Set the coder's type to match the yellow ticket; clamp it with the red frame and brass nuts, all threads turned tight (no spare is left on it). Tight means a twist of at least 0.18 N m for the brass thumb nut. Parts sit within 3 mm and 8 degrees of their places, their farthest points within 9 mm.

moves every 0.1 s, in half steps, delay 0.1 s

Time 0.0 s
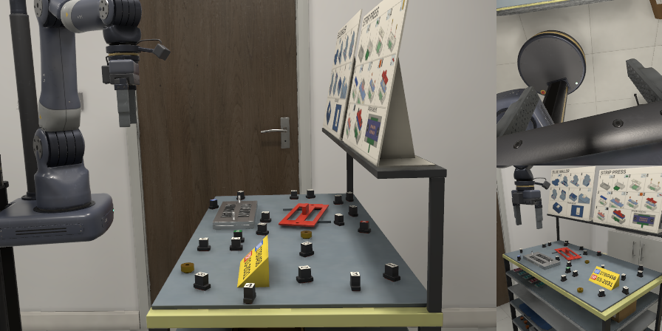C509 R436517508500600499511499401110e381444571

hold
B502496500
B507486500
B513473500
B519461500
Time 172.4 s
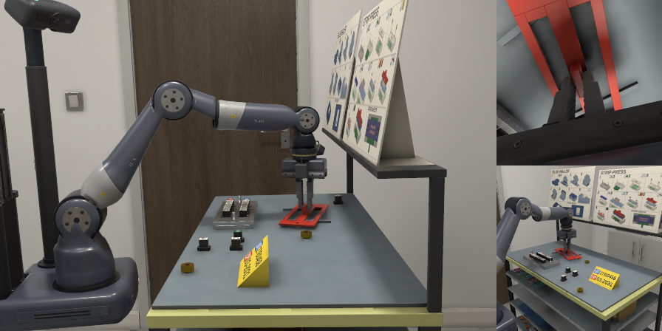C509 R535579567501600500595499468011e453505555

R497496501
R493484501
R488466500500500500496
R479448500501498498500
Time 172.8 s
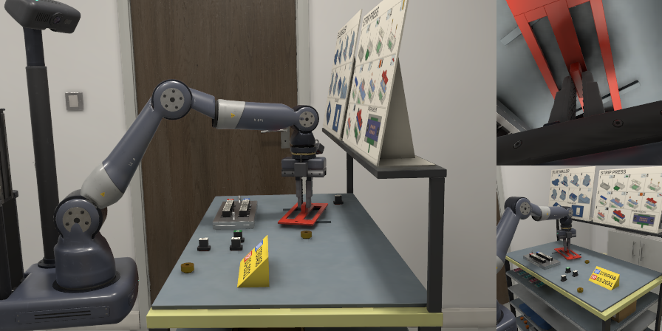C509 R534577567500600500595500468011e452505555

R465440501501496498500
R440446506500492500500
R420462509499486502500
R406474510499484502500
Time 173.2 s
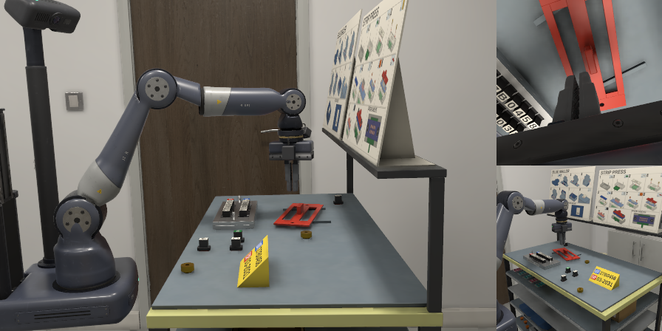C509 R527567568501600500596499472005e444498554

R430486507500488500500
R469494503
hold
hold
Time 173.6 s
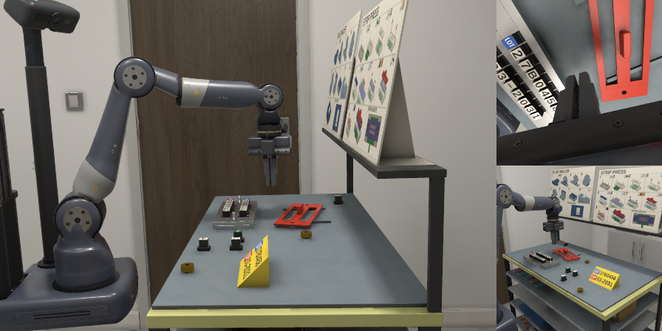C509 R513564569501600500598499480004e431491554

R498498499500500500521
hold
hold
hold
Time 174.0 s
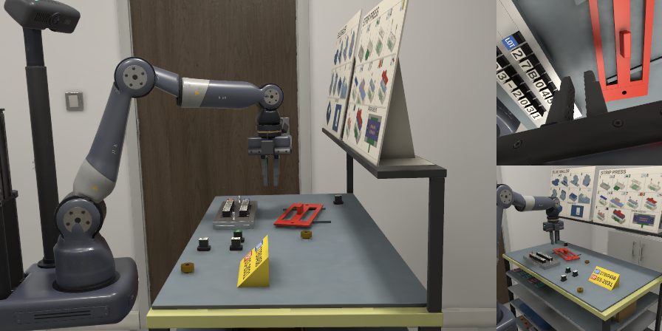C509 R513564570501600500598499480020e431491554

hold
hold
R506498497
R521494495500504500500
R540498494500508500500
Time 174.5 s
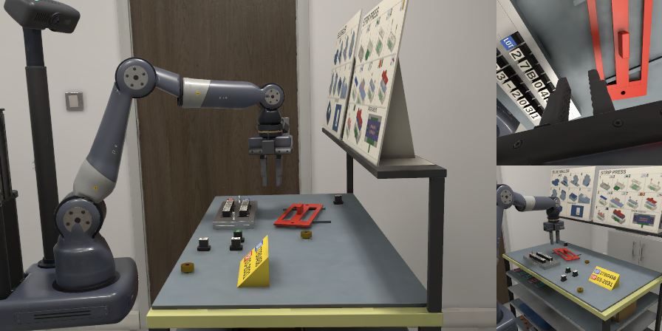C509 R514564569501600500598499480025e431491554

R557514492500510500500
R564532492500510500500
R559540492500508500500
R545538493500506500500
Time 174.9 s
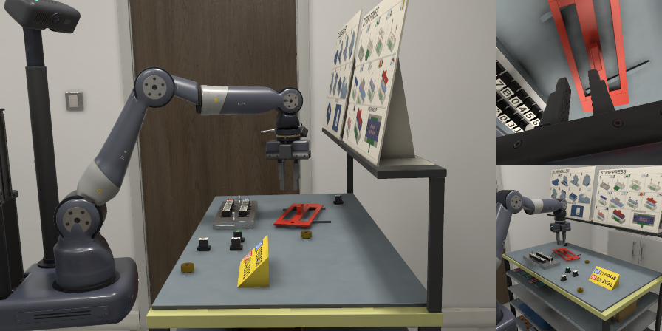C509 R527568568501600500596499473025e442497555

R525532496501504498500
R510522499501502498500
hold
hold
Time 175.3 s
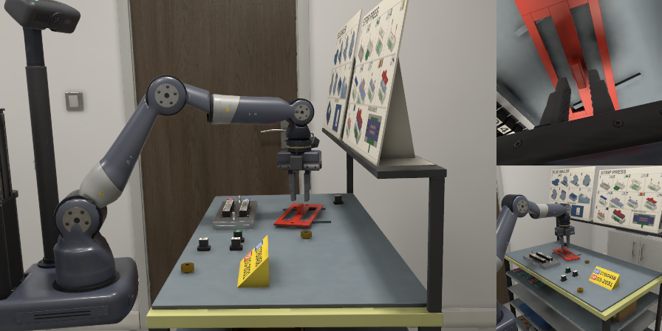C509 R532574567501600500595499470025e449502555

hold
R496510498
R496522498
R496522498
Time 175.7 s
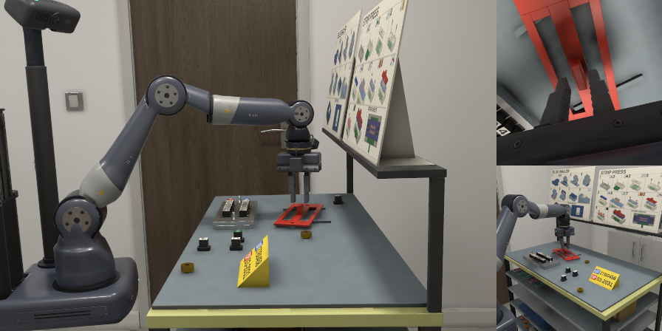C509 R532576567501600500595499470025e449502555

R498516499
R498508499
hold
hold
